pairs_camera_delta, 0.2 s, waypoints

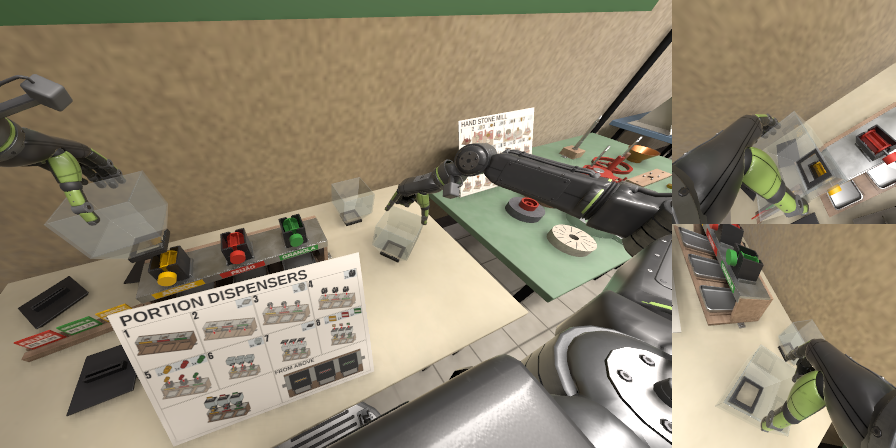R 199 -29 642, 0 71 71, -85 -38 38, 65, tips 15 -8 124, 15 102 125, 6 43 74, -10 40 66, -22 39 60. L -413 -46 402, 9 74 67, 36 60 -71, 96, tips 15 14 121, 21 -113 119, 4 -112 124, -13 -112 118, -29 -104 103. Base. Head -21 45. Camera 613, 0 -71 -71

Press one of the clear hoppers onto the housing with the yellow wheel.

R: position x=-1 y=+0 z=-1 rotation rx=+0.1 ry=+0.0 rz=+0.0 grip=+1 thumb thumb_x=+0 thumb_y=-1 thumb_z=+0 index index_x=-1 index_y=+0 index_z=+0 middle middle_x=+0 middle_y=+0 middle_z=+0 little little_x=+0 little_y=+0 little_z=+0 | L: position x=+6 y=+7 z=+15 rotation rx=+0.7 ry=-0.5 rz=+0.6 thumb thumb_x=-2 thumb_y=-18 thumb_z=+3 index index_x=+0 index_y=+9 index_z=+3 middle middle_x=+0 middle_y=+13 middle_z=+2 ring ring_x=+0 ring_y=+4 ring_z=+1 little little_x=+0 little_y=+0 little_z=+1 | base forward=+0 left=-1 turn_left=+0.0
